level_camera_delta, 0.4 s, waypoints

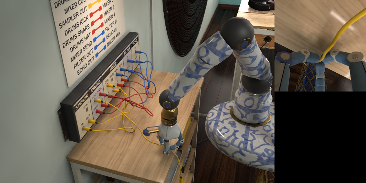R 82 883 881, 0 100 1, 31 -1 95, 6, tips 0 -11 133, 9 5 133, -10 6 133. Base. Camera 896, -3 56 83, 100 5 0

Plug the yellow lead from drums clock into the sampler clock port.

R500500500500500500494t500505499i495497498m507496498 B500500500
